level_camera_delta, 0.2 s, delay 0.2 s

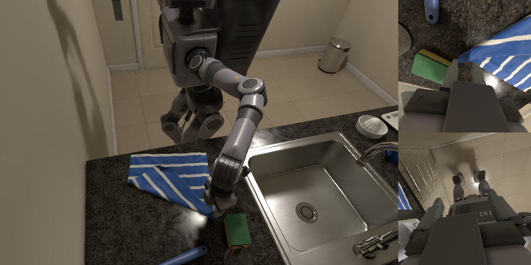R -288 402 985, 0 100 0, -29 0 96, 94. L 102 701 328, -2 100 -1, -43 0 90, 28. Camera 1677, 5 74 67, 100 -7 0

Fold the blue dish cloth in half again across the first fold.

R500500500 L500504499500499500500
